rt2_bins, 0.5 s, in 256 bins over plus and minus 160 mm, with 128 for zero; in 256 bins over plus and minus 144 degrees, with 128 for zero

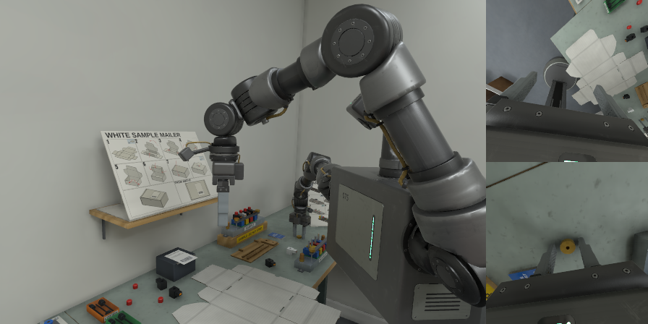R 15 -849 15, 0 0 -100, -72 69 0, 42. L 457 8 412, 0 0 -100, 0 -100 0, 110. Camera 467 640 605, -8 -99 -12, -100 8 3

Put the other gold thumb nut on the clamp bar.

0 128 128 129 128 128 128 215 128 128 128 128 128 128 0
